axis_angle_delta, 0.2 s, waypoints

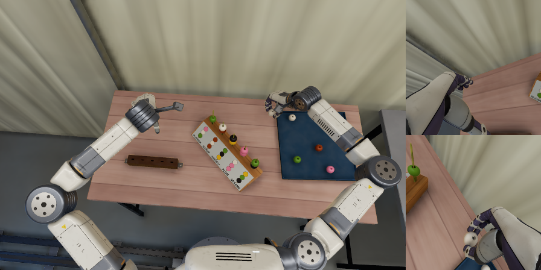R 602 -384 133, -11 10 -99, 97 21 -9, 25, tips 15 25 124, 24 65 125, 6 65 126, -10 41 60, -21 40 54. L 615 91 306, 0 0 -100, -100 0 0, 96, tips 15 12 123, 21 -106 124, 4 -106 125, -13 -107 122, -28 -104 102. Base. Camera 128 25 1151, 40 -9 -91, -25 -97 -2

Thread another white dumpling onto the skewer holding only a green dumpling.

right position: 0.9 4.8 2.0; rotation: 0.03 0.00 1.00 9.5; gripper: 1.0; thumb: 0.0 0.7 -0.2; index: 0.0 -0.2 -0.1; middle: 0.0 -0.3 -0.1; ring: -0.1 0.1 -0.1; little: 0.0 0.1 -0.1
left position: 0.0 0.0 0.0
base: 0.0 0.0 0.0
